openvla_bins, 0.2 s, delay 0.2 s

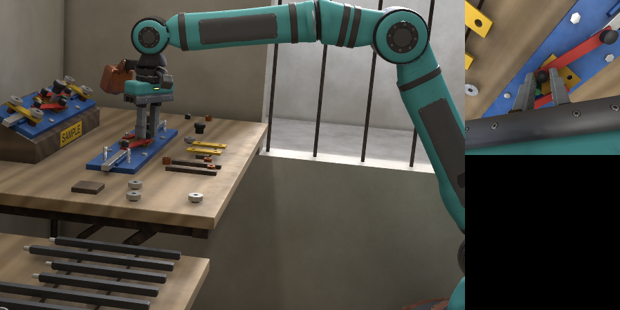R -197 -53 1797, -7 97 25, -71 13 -70, 23. Camera 447, 7 -97 -24

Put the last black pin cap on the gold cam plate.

129 107 122 128 128 128 52
